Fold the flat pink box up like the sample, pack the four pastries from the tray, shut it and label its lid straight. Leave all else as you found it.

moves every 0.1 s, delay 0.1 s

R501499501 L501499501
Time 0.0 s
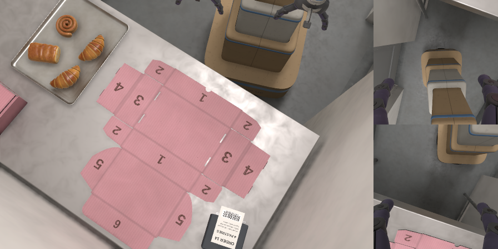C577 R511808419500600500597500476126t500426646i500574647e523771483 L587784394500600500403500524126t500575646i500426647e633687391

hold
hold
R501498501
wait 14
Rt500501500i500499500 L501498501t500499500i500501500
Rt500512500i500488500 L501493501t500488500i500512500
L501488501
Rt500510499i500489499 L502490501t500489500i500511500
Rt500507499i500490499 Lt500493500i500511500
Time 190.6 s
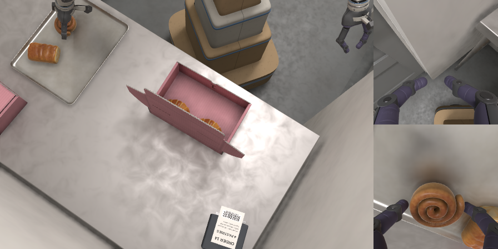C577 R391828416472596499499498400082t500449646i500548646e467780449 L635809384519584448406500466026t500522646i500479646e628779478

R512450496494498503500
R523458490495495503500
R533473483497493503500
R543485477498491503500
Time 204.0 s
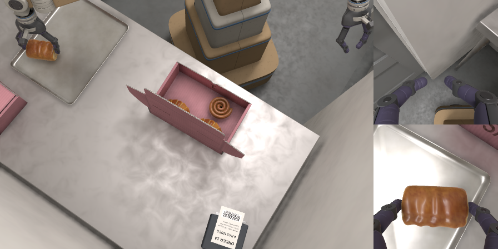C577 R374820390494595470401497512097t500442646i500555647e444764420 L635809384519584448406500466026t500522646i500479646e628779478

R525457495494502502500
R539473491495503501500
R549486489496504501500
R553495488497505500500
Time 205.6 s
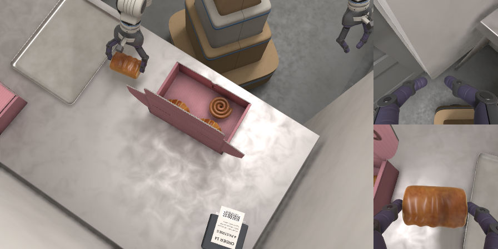C577 R457807368479589460408496538094t500443646i500554647e464779455 L636809384519584448406500466026t500522646i500479646e628779478

R552500483501504497500
R551498482502504497500
R550497482502504497500
R551497481502504497500
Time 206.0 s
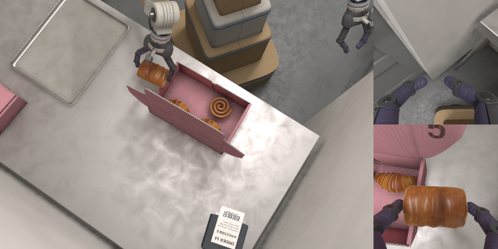C577 R479808361479591464410497544093t500444646i500554647e458777437 L636809384519584448406500466026t500522646i500479646e628779478

R550498481502504497500i500494500
R550497481503505497500
R547497482503505497500
R530497489
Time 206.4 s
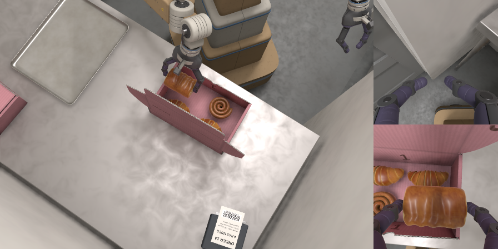C577 R500808353480593469414498551092t500444646i500553647e470775420 L636809384519584448406500466026t500522646i500479646e628779478

hold
hold
hold
hold
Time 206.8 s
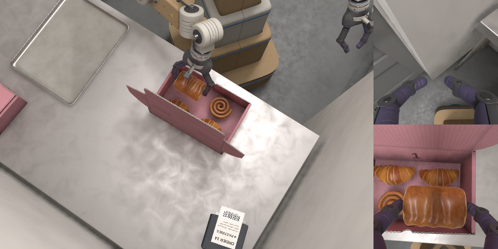C577 R502808352481593469414499551092t500444646i500552647e472775419 L636809384519584448406500466026t500522646i500479646e628779478

Rt500505500
R500499500
hold
hold
hold
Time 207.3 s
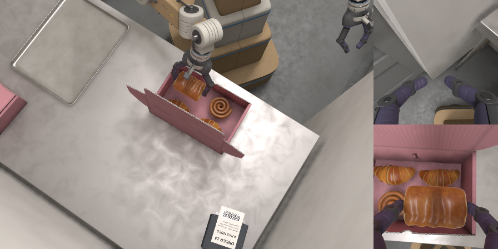C577 R502808351481593469414499551091t500445646i500552647e472775419 L636809384519584448406500466026t500522646i500479646e628779478

R499515501504500497500
R499531501508500495500
R501538504507500496500
R504538507
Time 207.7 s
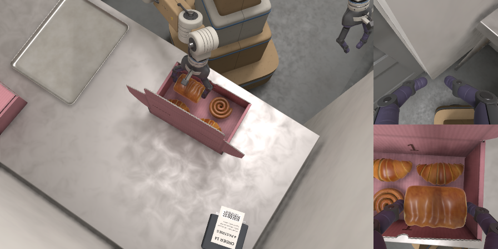C577 R503819352486596477414499551091t500445646i500552647e476777422 L636809384519584448406500466026t500522646i500479646e628779478

R503532506
R501525504
R500518503
R501512502
